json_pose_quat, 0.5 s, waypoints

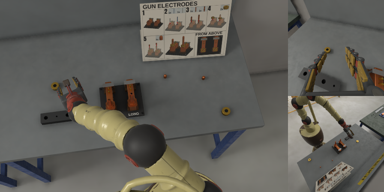R 705 220 162, 76 3 -65, 5 -100 1, 62. Camera 38 174 1428, 35 -17 -92, -44 -90 0
{"arm": {"position": [0.705, 0.220, 0.162], "rotation": [0.008, -0.909, -0.023, -0.417], "gripper": 0.062}}

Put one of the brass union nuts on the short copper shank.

{"arm": {"position": [0.786, 0.280, 0.081], "rotation": [0.018, -0.908, -0.039, -0.417]}}
